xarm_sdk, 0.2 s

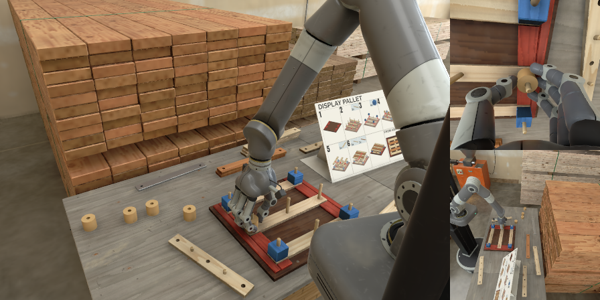R 449 179 60, -3 7 -100, -32 94 8, 33, tips 0 -25 176, 30 17 176, 0 31 179, -30 16 176. Base. Camera -261 429 701, 85 -20 -48, -23 -97 0
arm.set_servo_cartesian([448.6, 178.5, 60.0, 175.5, -0.5, -161.0])
arm.set_gripper_position(185)
arm.move_thumb(0.0, -25.2, 176.1)
arm.move_index(30.3, 17.5, 176.1)
arm.move_middle(0.0, 31.2, 179.3)
arm.move_ring(-30.3, 16.4, 175.9)
base.move(0.0, 0.0, 0.0)

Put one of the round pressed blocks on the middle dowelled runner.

arm.set_servo_cartesian([447.8, 178.3, 56.9, 175.5, -0.4, -161.0])
arm.set_gripper_position(102)
arm.move_thumb(0.0, -15.5, 172.8)
arm.move_index(30.3, 17.6, 176.0)
arm.move_middle(0.0, 12.4, 174.1)
arm.move_ring(-30.3, 16.0, 175.7)
base.move(-0.1, 0.0, 0.0)
